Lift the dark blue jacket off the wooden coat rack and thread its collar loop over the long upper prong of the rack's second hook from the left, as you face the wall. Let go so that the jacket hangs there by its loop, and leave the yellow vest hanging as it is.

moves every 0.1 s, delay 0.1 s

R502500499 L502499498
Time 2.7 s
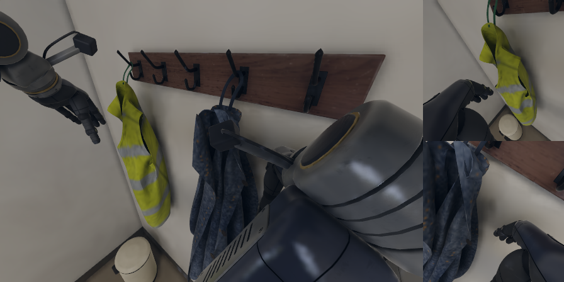C530 R527559306490596526544481588096t515488623i521606624m504606625r487607622l472604602e476573255 L427543343521597510544500410096t515512623i521394624m504394625r487393622l472396602e389552281

L506498496502500498500
L513496493504500496500
L521494489506500493500e497505498
L529493485509499489500e494502493
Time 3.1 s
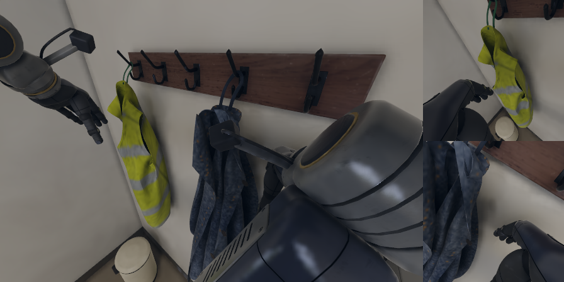C530 R527559306491596526544481588096t515488623i521606624m504606625r487607622l472604602e476573255 L432542341527595515544502410096t515512623i521394624m504394625r487393622l472396602e389553280

L534491482511499487500e493503492
L536490481512500486500e495503494
R501499498 L538491481512500486500e497506498
L538492481512500485500e498503497
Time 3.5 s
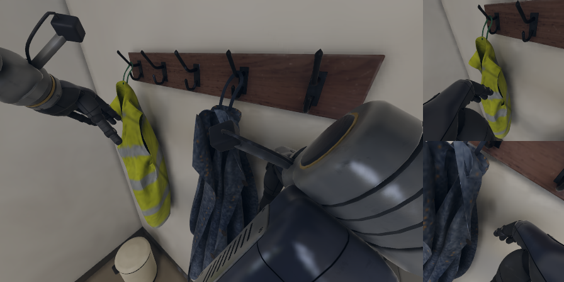C530 R527559306491596526544481588096t515488623i521606624m504606625r487607622l472604602e476573255 L450538333547582533547509412096t515512623i521394624m504394625r487393622l472396602e387554278

L538492482512500485500e498500496
L538491482512500485500e501501501
L538491481511500486500e505502508
L538492481511500486500e508500511
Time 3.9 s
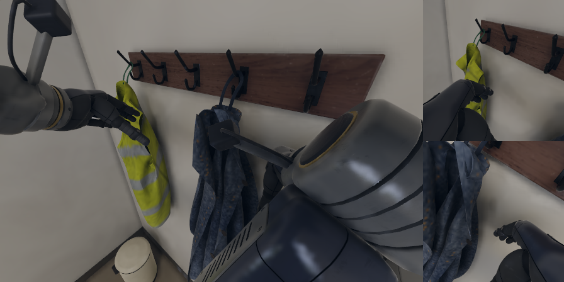C530 R527559306491596526544481588096t515488623i521606624m504606625r487607622l472604602e476573255 L464534327561565545549513414096t515512623i521394624m504394625r487393622l472396602e387554279

L539492482512500485500
L539492482512499485500
L537493483512499486500
L535493484511500487500
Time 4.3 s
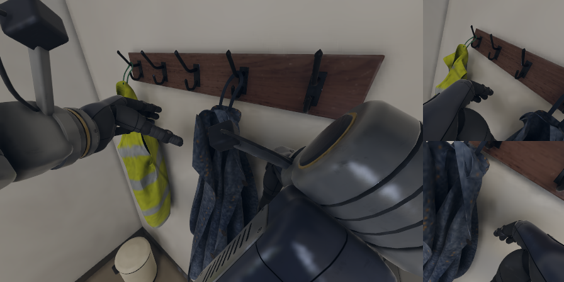C530 R527559306491596526544481588096t515488623i521606624m504606625r487607622l472604602e476573255 L483529319573538556554518418096t515512623i521394624m504394625r487393622l472396602e393551285

L529494486508500490500
L521496490506500493500e517494513
L512498494504500495500
L505499497
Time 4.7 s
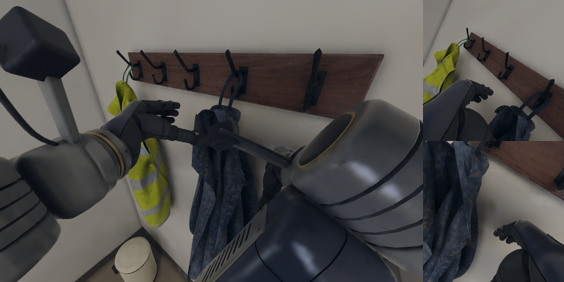C530 R527559306491596526544481588096t515488623i521606624m504606625r487607622l472604602e476573255 L490527316577526559556518419096t515512623i521394624m504394625r487393622l472396602e400548291

hold
hold
hold
hold
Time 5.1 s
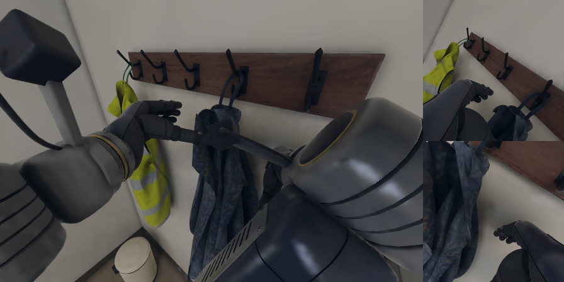C530 R527558306491596526544481588096t515488623i521606624m504606625r487607622l472604602e476573255 L490527316577526559556518419096t515512623i521394624m504394625r487393622l472396602e401547291

hold
L503499498
L503499498
hold
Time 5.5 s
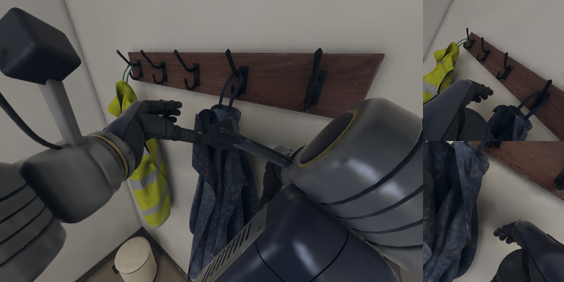C530 R527559306491596526544481588096t515488623i521606624m504606625r487607622l472604602e476573255 L490527315577526559556518419096t515512623i521394624m504394625r487393622l472396602e401547291

hold
L507501506
L513502514
L519504520
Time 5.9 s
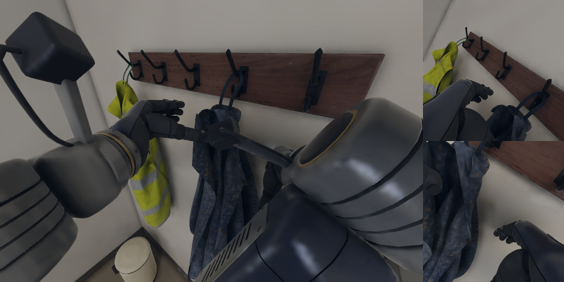C530 R527558306491596526544480588096t515488623i521606624m504606625r487607622l472604602e476573255 L493527319577526559556518419096t515512623i521394624m504394625r487393622l472396602e403547292

L521504523500500501500
L521503520e510497507
L519502515t500496501i500504501m500504500r500504500l500503502
L516501511m500505500r500505500
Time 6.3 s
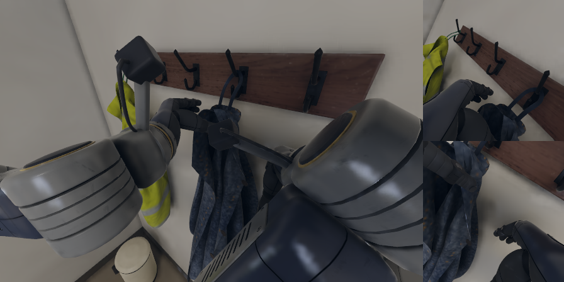C530 R527559306491596526544481588096t515488623i521606624m504606625r487607622l472604602e476573254 L501529328577527559556519419096t515511623i521395625m504394625r487394622l472396602e408546295

L514501508i500505501m500505500r500505500l500503502
L509500504t500493500i500506500m500505500r500505500l500504502
Lt500494500m500505500r500505500
Lt500494500i500504500m500505500r500505500l500503502
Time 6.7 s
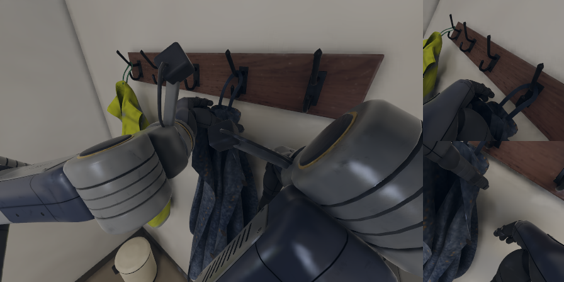C530 R527559306491596526544481588096t515488623i521606624m504606625r487607622l472604602e476573255 L505530331577526559556519419085t515503624i521404625m504402625r488402622l472402605e411546297

Lt500495500i500505500m500505500r500505500
Lt500494500i500505500m500505500r500505500l500502501
Lt500494500i500505500m500505500r500505500l501505502
Lt500494500i500505500m500505500r500505500l500505502
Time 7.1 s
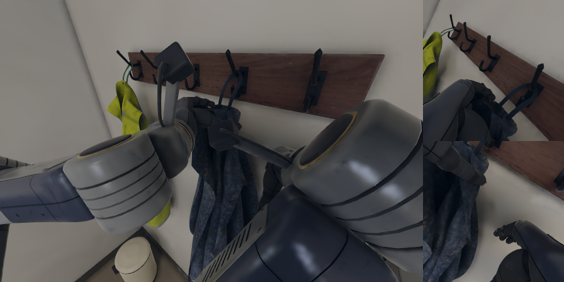C530 R527559306491596526544481588096t515488623i521606624m504606625r487607622l472604602e476573255 L505530330577526559556519419075t515498624i521409625m504407625r488407622l472405607e411546297

L501500499t500494500i500505500m500505500r500505500
Lt500499500i500505500m500505500r500505500l500499500
Li501500500m500505500r500505500
Lt500483500i500507500m500503500r500505500l500501500
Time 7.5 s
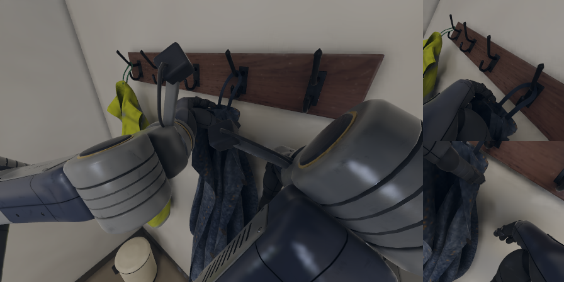C530 R527559306491596526544481588096t515488623i521606624m504606625r487607622l472604602e476573255 L505530331577526559556519419071t516498624i521412625m504411625r488413622l473407608e411546297

Lt501466496i499515499m500507499l500501500
Lt502453491i499522498m500511498l500506502
Lt502457491i499523498m500513498l500505502
Lt502457491i499525497m501516498r500502500
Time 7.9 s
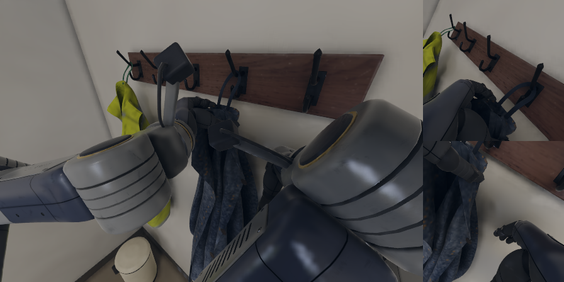C530 R527559306490596526544481588096t515488623i521606624m504606625r487607622l472604602e476573255 L505530331577527558555519419067t516493624i522413625m503410625r488416622l472410609e411546297

R501500499 Ll500503501
Lt502457490l501502501
Lt501456490i498522497l501501500e503507504
Le506515508
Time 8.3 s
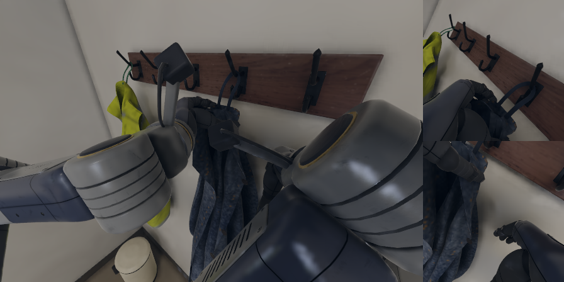C530 R527559306490596526544481588096t515488623i521606624m504606625r487607622l472604602e476573255 L505530331577527558555519419065t517493625i522415625m503411625r488418622l472411609e411548298

Le509520510
L499498498498500501500r500506499l501502501
L498496496496500503500
L497493493493499505500
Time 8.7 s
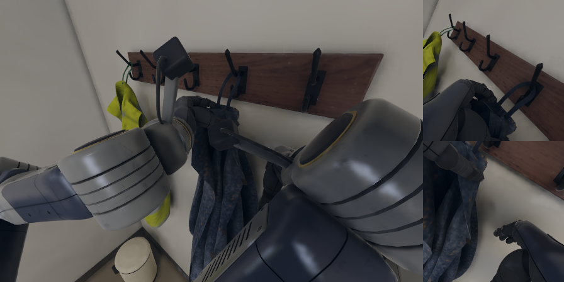C530 R527559306490596526544481588096t515488623i521606624m504606625r487607622l472604602e475573255 L504529330576530557555518418065t516494625i522415625m503411625r487419621l472411609e414551300

L496490490491499507500r500504500l501501500
L495486488491500507500
L494482486492501506500
L494478486496501504500e507488499
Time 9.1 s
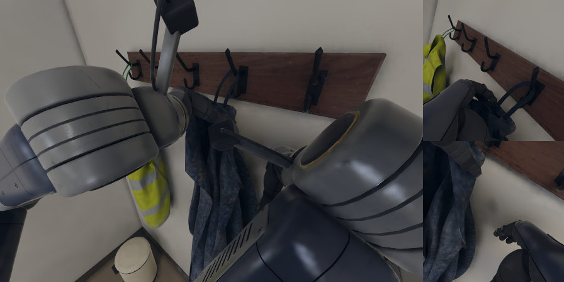C530 R527559306491596526544481588096t515488623i521606624m504606625r487607622l472604602e476573254 L502524325572546552553512416065t514493624i522417625m503411625r487419621l471411609e417543299

L493473487t504456490i498519498r501504500l503502500e510495503
L492471487504500497500e508499503
L491472486508500494500e503502502
L481477484508500493500e489504497
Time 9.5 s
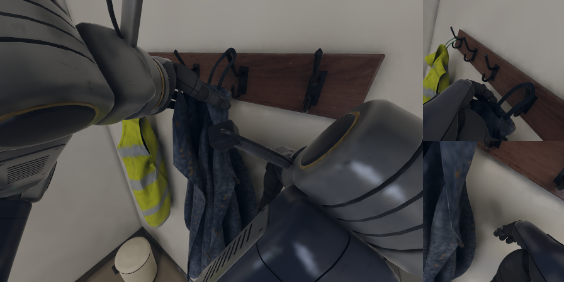C530 R527559306490596526544481588096t515488623i521606624m504606625r487607622l472604602e476573254 L497513320574539555554515417065t514493624i522416626m503411625r486418621l473412609e420542300

L468484483506500495500e474506491
L459490493504499496500e461512485
L456495509502499497500t504456490i497520497m502516498r502506500l500502501e458522483
L457497522501499497500e465530486
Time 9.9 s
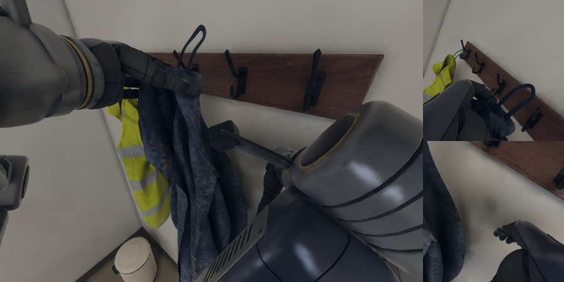C530 R527559306490596526544481588096t515488623i521606624m504606625r487607622l472604602e476573255 L482510320575534557555515418065t514493624i522417626m503411625r487418621l473412609e406547294

L459498529500499497500e474534490
L461499532499498497500e481532492
L463499532500498497500t505456490l500501500e484529491
L463498530500498497500
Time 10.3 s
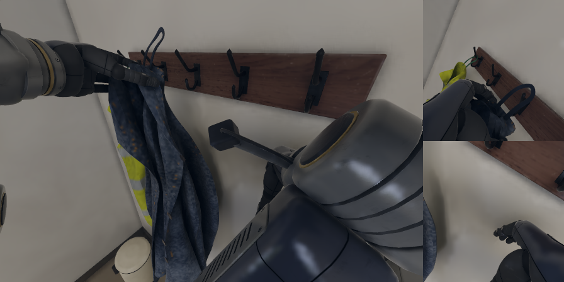C530 R527559306491596526544481588096t515488623i521606624m504606625r487607622l472604602e476572254 L462510336575532558557512419065t514493624i522417626m503411625r487418622l472411609e397560290

L463498529500498497500
L468498526500499497500
L474499524500499498500t507456490l500502501
L480499523
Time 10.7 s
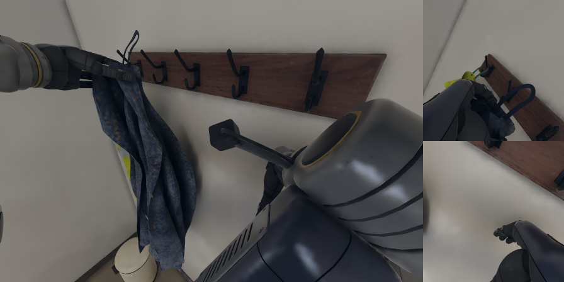C530 R527559306491596526544481588096t515488623i521606624m504606625r487607622l472604602e476572254 L449510348575531558559510419065t513493624i522417626m503411625r487418622l472411609e395568288

L483499522
L486499519e498506498
L489499514l501501500
L494498507
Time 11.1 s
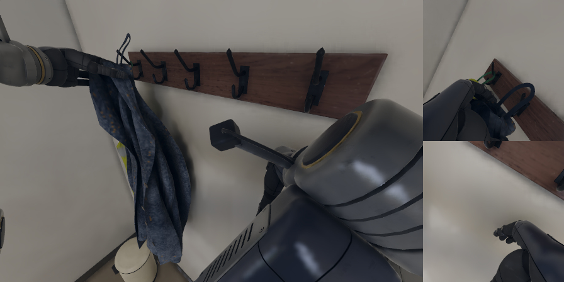C530 R527559306491596526544481588096t515488623i521606624m504606625r487607622l472604602e476572254 L442511357575531558559510420065t515493625i521417626m503411625r487418622l472411609e394570287

L499497501
hold
hold
L503497498501500499500
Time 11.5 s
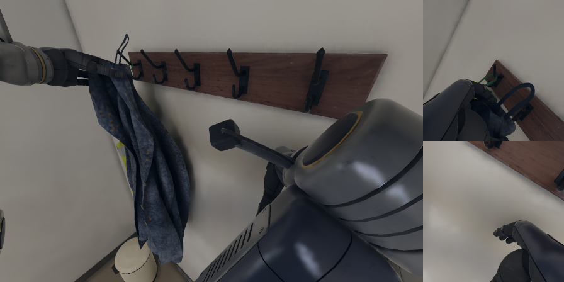C530 R527559306491596526544481588096t515488623i521606624m504606625r487607622l472604602e476572254 L441511358575530559559509420065t515493625i521416626m503411625r487418622l472411609e394570287

hold
L504497500500500500500
L510496505498500502500
L516497511496500504500
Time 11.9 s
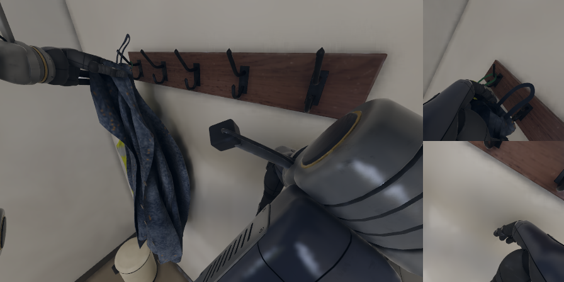C530 R527559306491596526544481588096t515488623i521606624m504606625r487607622l472604602e476572254 L443510361574533558559509419065t515493625i521417626m503411625r487418622l472411609e395568289

L517505512494500505500
L514512510493500506500
L510516508495499504500
L508516506498499502500
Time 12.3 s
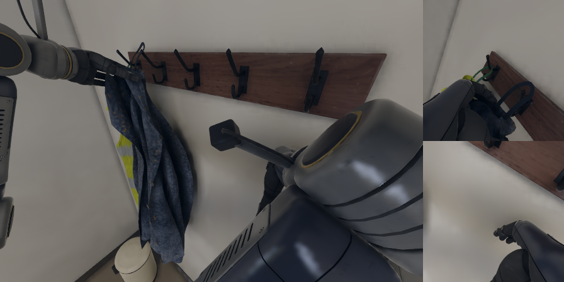C530 R527559306490596526544481588096t515488623i521606624m504606625r487607622l472604602e476572254 L448517366571543555558506419064t515493625i521417626m503411625r487418622l471412609e398565291

L507515505
L507513504501500499500
L507512504502501498500e501515500
L507511504503501497500e501517499
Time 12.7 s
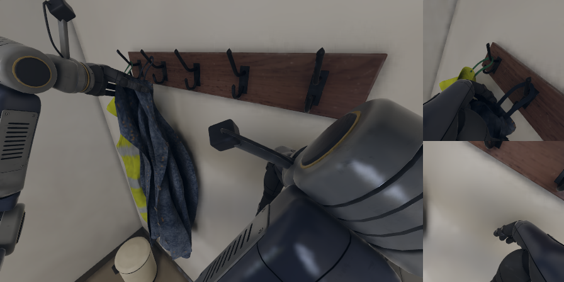C530 R527559306491596526544481588096t515488623i521606624m504606625r487607622l472604602e476572254 L451524369572541555558507419064t516493625i521417626m503411625r487419622l472412609e399571292

L507509503505500496500e502520499
L506507502506500495500e500521497
L505506501506500495500t504456490i497520497m503516498r502505499e502520498
L504503500506500496500
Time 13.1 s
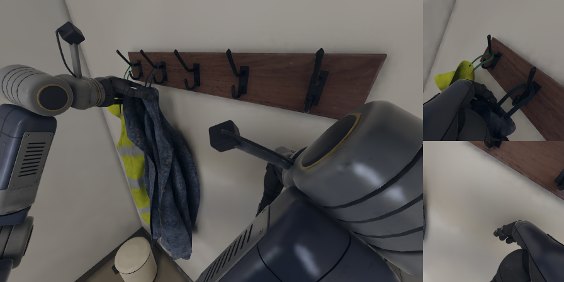C530 R527559306491596526544481588096t515488623i521606624m504606625r487607622l472604602e476573254 L452527370575532558559509420065t516493625i521417626m503411625r487418621l473411609e399580291

L504501499
hold
L502499498
hold
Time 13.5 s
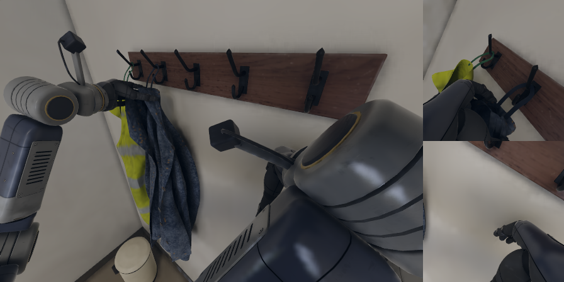C530 R527559306491596526544481588096t515488623i521606624m504606625r487607622l472604602e476573254 L453528371575531559559510420065t516493625i521417626m503411625r487418621l473411609e400582290

L502500498t501470496i498513499m502511499r501504500
Lt500493500i499503500m501503500r500501500
Lt500501500i500499500m500499500r500499500l500499500
Lt500502500i500498500m500498500r500497500l500498500
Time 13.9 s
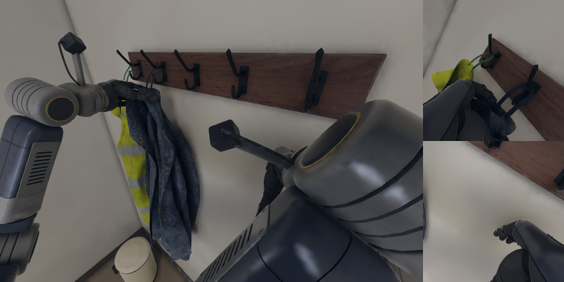C530 R527559306491596526544481588096t515488623i521606624m504606625r487607622l472604602e476573254 L453528371575530559559510420067t516495625i522415626m503410626r487418621l473411609e400582290

Lt500503500i500497500m500497500r500496500l500497499
Lt500506500i499495500m500495500r500492500l500496498
Lt500512499i499486499m501487500r500487500l500489495
L502499498t499509500i499485499m501491500r500488500l500488494
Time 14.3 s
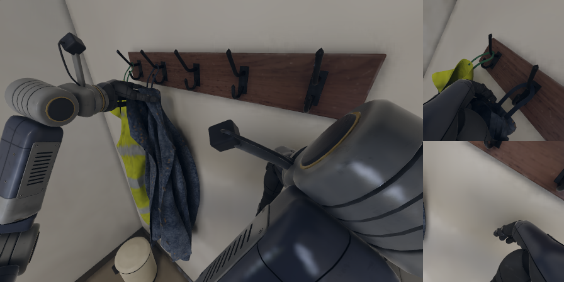C530 R527559306491596526544481588096t515488623i521606624m504606625r487607622l472604602e476573254 L453528371575530559559510420086t516504624i521405626m503400626r487407621l472404607e400583291

Lt499504500i500492500m501497500l500489495
Li500499500m500504499l500498499
Lt500498500i500503500l500501501
Lm500502500
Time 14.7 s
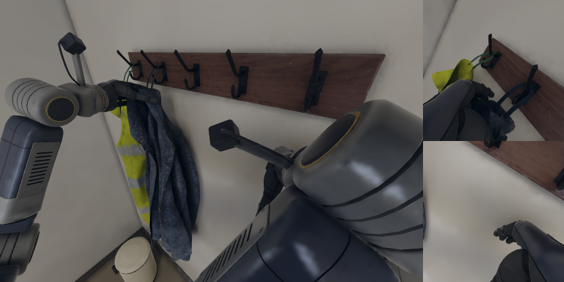C530 R527559306491596526544481588096t515488623i521606624m504606625r487607622l472604602e476573255 L453528371575530559559510420089t515505624i521401625m504402625r487402621l472400604e400582291

L499499497t500506499i500494499m500493500r501492500l500496498
L494499493t500507498i500495499m500492500r501491500
L489499488t500506499i500494499
L486499485
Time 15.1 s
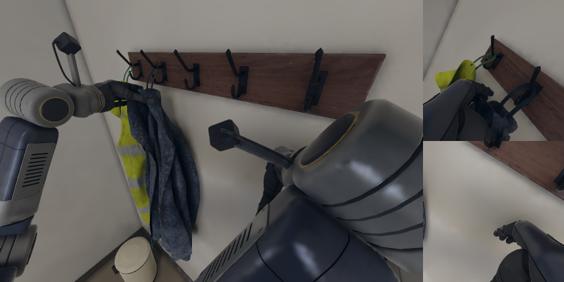C530 R527559306491596526544481588096t515488623i521606624m504606625r487607622l472604602e476573254 L450528369575530559559510420096t515511623i521396625m504395625r488393621l472396602e398583289

L484499482
L481498477
L478497473e485504483
L475497470e483502480
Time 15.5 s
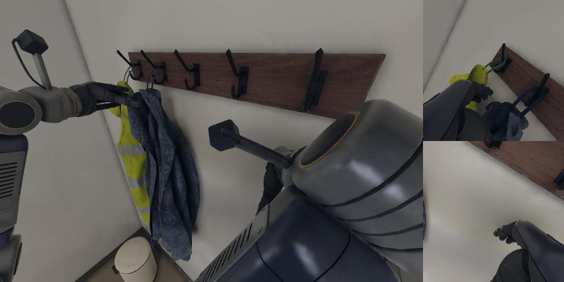C530 R527559306491596526544481588096t515488623i521606624m504606625r487607622l472604602e476573254 L439528358575530559559510420096t515512623i521394624m504394625r488393621l472396602e393586283

L476497471e486504482
L482497477
L490498485
L497499493
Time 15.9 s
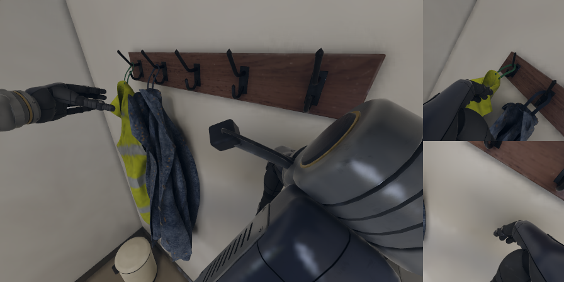C530 R527559306491596526544481588096t515488623i521606624m504606625r487607622l472604602e476572255 L431527350575530559559510420096t515512623i521394624m504394625r488393621l472396602e389587278

hold
hold
hold
hold
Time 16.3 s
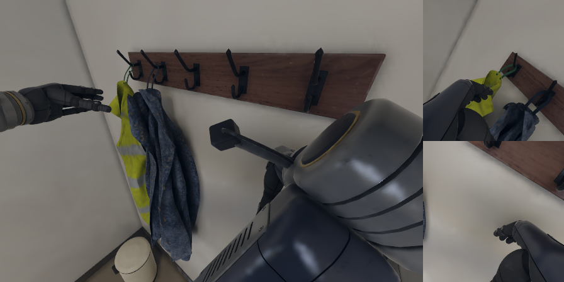C530 R527559306491596526544481588096t515488623i521606624m504606625r487607622l472604602e476572255 L431527350575530559559510420096t515512623i521394624m504394625r488393621l472396602e388587277

hold
hold
hold
hold
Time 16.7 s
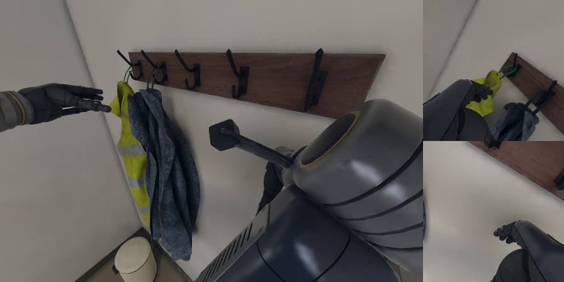C530 R527559306491596526544481588096t515488623i521606624m504606625r487607622l472604602e476573255 L431527350575530559559510420096t515512623i521394624m504394625r488393621l472396602e388587277

hold
hold
hold
hold
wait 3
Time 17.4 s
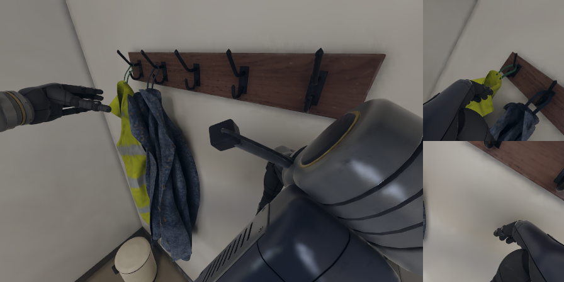C530 R527559306491596526544481588096t515488623i521606624m504606625r487607622l472604602e476573255 L431527350575530559559510420096t515512623i521394624m504394625r488393621l472396602e388587277

done
